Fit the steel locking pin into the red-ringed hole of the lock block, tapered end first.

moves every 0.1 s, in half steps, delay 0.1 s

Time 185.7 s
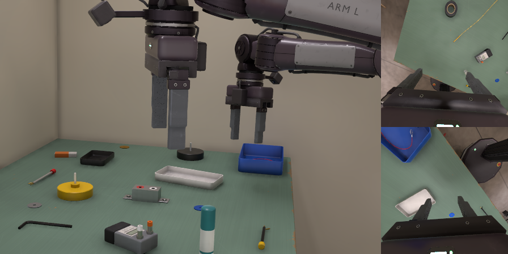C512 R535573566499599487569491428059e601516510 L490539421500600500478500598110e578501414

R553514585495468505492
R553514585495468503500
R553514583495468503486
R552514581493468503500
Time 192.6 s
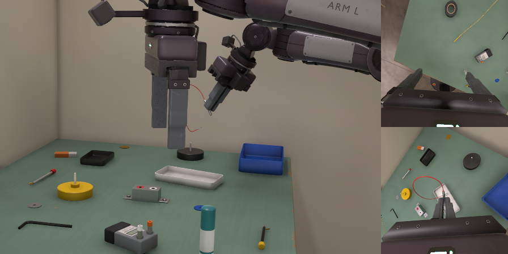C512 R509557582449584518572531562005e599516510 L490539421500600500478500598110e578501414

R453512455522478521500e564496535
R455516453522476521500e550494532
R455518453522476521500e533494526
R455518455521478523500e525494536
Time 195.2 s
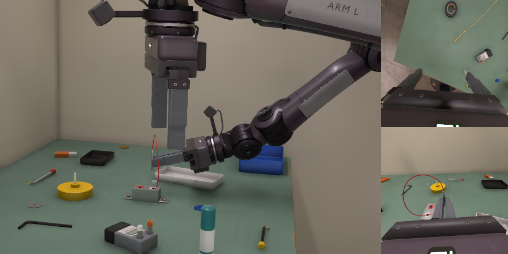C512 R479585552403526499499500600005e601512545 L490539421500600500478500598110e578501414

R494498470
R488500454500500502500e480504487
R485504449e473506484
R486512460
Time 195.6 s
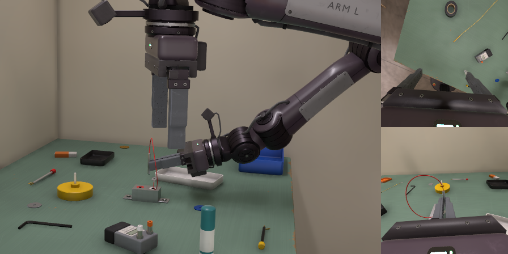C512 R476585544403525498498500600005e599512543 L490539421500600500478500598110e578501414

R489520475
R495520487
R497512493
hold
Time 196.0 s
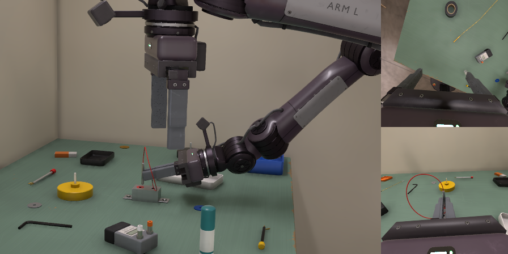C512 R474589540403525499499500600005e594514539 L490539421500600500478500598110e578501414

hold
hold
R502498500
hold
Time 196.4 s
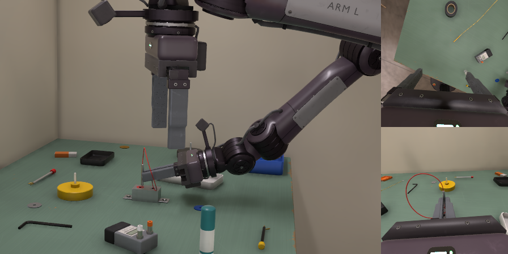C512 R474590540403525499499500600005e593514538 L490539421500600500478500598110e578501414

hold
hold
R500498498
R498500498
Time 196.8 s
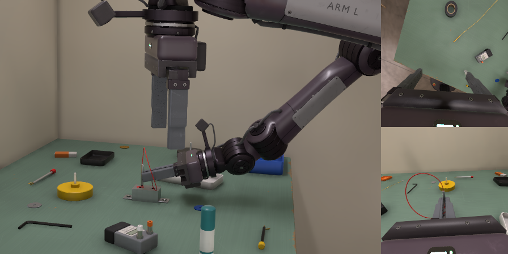C512 R474590540403525499499500600005e593514538 L490539421500600500478500598110e578501414

R497502497
R497504497
R500506498
R504508499
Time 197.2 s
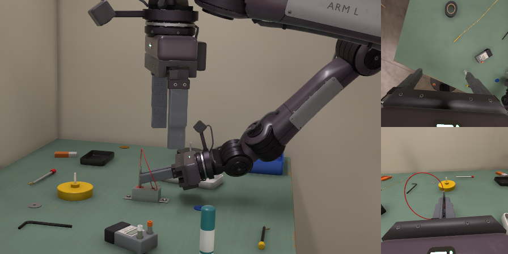C512 R473591540403525499499500600005e591514537 L490539421500600500478500598110e578501414

hold
hold
hold
hold
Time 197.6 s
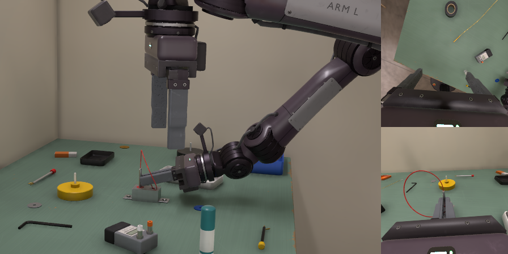C512 R473592540403525499499500600005e590514537 L490539421500600500478500598110e578501414

R502500498
R502504498500500500510
R502504498500500500508
R502500498
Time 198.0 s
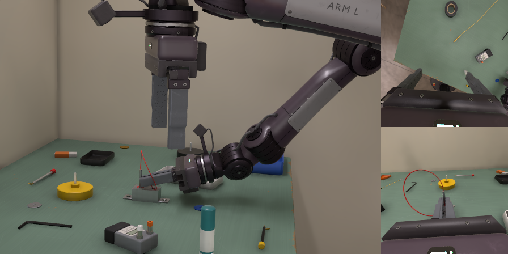C512 R473593540403525498498500600005e589514536 L490539421500600500478500598110e578501414

hold
R502494498
R498486500
R496478499
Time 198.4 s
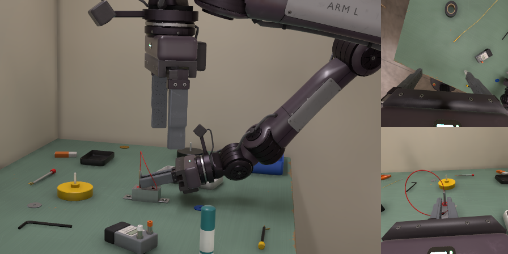C512 R473593540403525499499500600013e589514536 L490539421500600500478500598110e578501414

R498484498
hold
hold
R502492498
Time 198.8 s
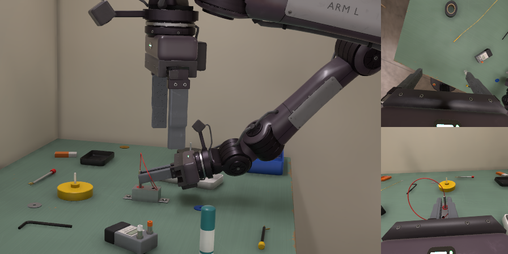C512 R472590540403525499499500600013e590514538 L490539421500600500478500598110e578501414

R502488498500500500487
R502490500
hold
hold
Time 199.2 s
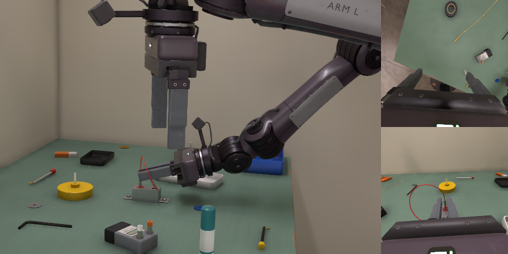C512 R472589540403525499499500600006e592514538 L490539421500600500478500598110e578501414

hold
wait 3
R502502498
R502506498
hold
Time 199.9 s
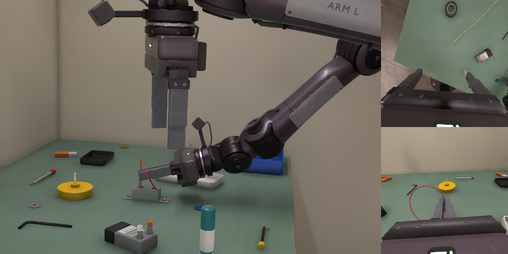C512 R472589540403525499499500600004e591513538 L490539421500600500478500598110e578501414

hold
R502506498500500498500
hold
hold
R502502498
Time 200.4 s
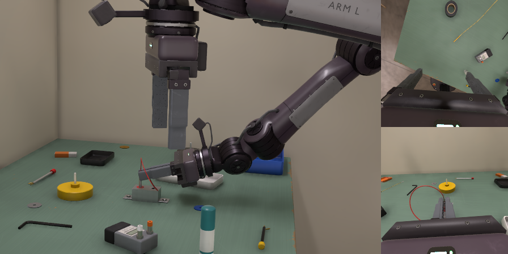C512 R472589540403524499498500600004e591514538 L490539421500600500478500598110e578501414

R502500498500500498516
hold
hold
hold
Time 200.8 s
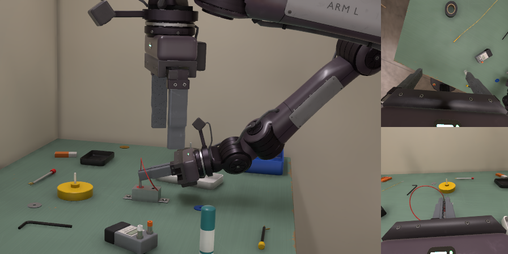C512 R472589540403525499498500600004e591514538 L490539421500600500478500598110e578501414

R502498498
hold
R504496499
R511496498
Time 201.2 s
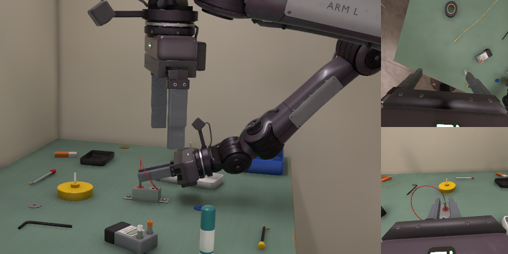C512 R472589540403525499498500600020e591514538 L490539421500600500478500598110e578501414

R518494500500500500508
R531486501
R543476499500500502518
R553468500
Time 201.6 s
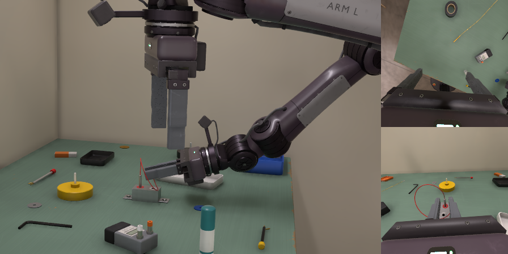C512 R477587540403525498498500600020e596513540 L490539421500600500478500598110e578501414

R558460498500500500520
R555454500
R549454501
R535466500
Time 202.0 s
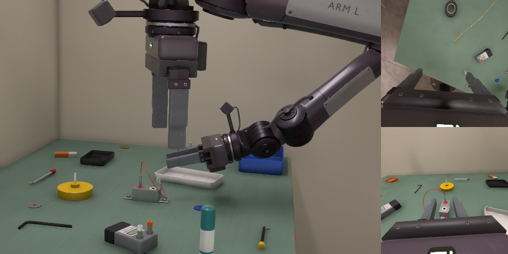C512 R488579540403526499499500600040e611510546 L490538421500600500478500598110e578501414

R523478499
R511488498
R505494497
hold
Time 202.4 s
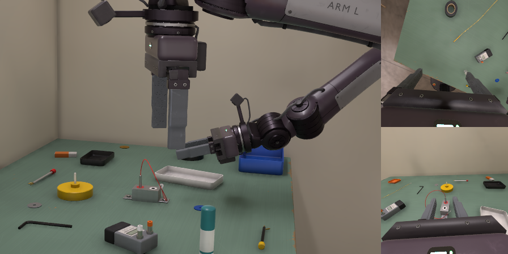C512 R492575540403525499499500600040e618507549 L490539421500600500478500598110e578501414

hold
hold
hold
hold
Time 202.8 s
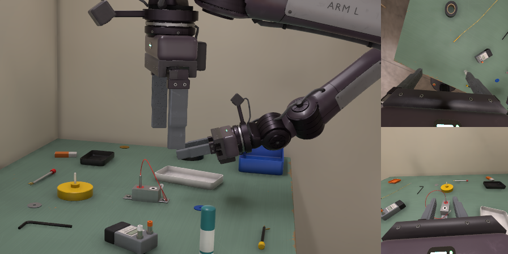C512 R493575540403525499498500600040e618507549 L490539421500600500478500598110e578501414

hold
hold
hold
hold
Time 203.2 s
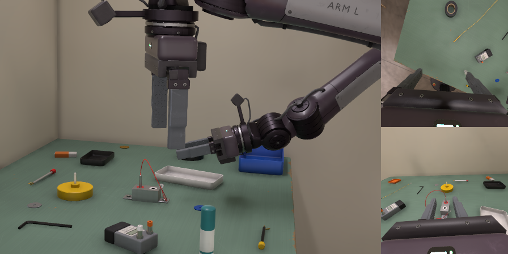C512 R493575540403525498498500600040e618507549 L490539421500600500478500598110e578501414

done
